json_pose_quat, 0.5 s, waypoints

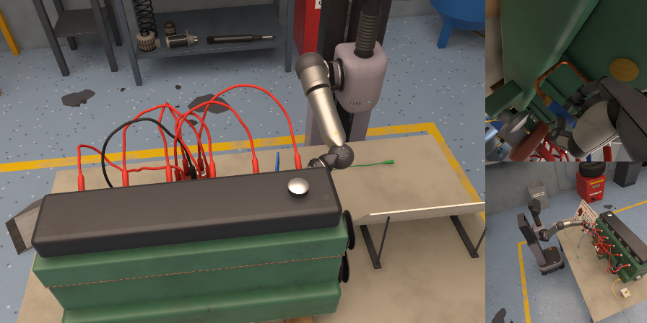R 588 -398 202, -28 -94 -20, 96 -26 -11, 2, tips 14 28 89, 16 48 92, 6 38 53, -8 37 47. Base. Camera 1333 -521 1102, -69 4 -72, 10 99 -4
{"arm": {"position": [0.588, -0.398, 0.202], "rotation": [0.349, 0.594, 0.499, -0.525], "gripper": 0.002, "thumb": [0.014, 0.028, 0.089], "index": [0.016, 0.048, 0.092], "middle": [0.006, 0.038, 0.053], "ring": [-0.008, 0.037, 0.047]}, "base": [0.000, 0.000, 0.000]}

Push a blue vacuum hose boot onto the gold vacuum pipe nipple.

{"arm": {"position": [0.588, -0.398, 0.205], "rotation": [0.348, 0.593, 0.500, -0.527], "gripper": 0.000, "thumb": [0.016, 0.039, 0.085], "index": [0.018, 0.035, 0.085]}}
